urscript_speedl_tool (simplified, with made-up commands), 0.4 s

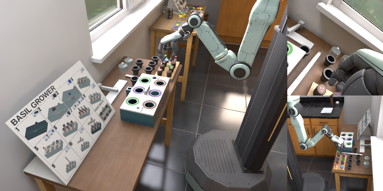R 132 590 1141, -2 100 -1, -91 -2 41, 28, tips 20 33 149, 31 80 150, 8 80 150, -13 48 80. Base. Camera 730, 0 60 80, 100 1 0

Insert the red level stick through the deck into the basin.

speedl(in_tool([-0.228, -0.004, 0.012, 0.03, -0.02, 0.09]), a=5)
rq_move(194)
set_thumb([0.000, 0.000, 0.000])
set_index([0.000, 0.000, 0.000])
set_middle([0.000, 0.000, 0.000])
set_ring([0.000, 0.000, 0.000])
set_base([0.000, 0.000, 0.000])
